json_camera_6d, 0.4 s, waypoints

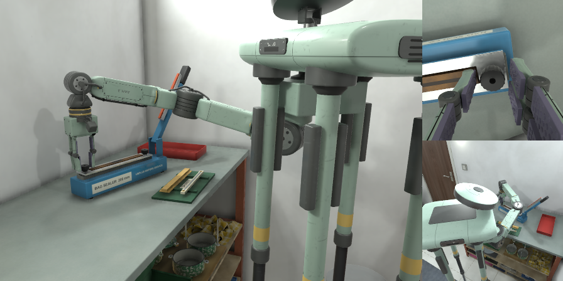R -393 70 1081, -1 97 24, -73 16 -67, 36. Base. Camera 436, 1 -97 -24
{"arm": {"position": [-0.393, 0.070, 1.081], "rotation": [0.688, 0.182, -0.703, -0.726, 0.156, -0.670], "gripper": 0.036}, "base": [0.000, 0.000, 0.000]}

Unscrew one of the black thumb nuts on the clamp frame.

{"arm": {"position": [-0.393, 0.070, 1.080], "rotation": [-0.119, 0.237, -0.964, -0.993, -0.038, 0.114], "gripper": 0.036}, "base": [0.000, 0.000, 0.000]}
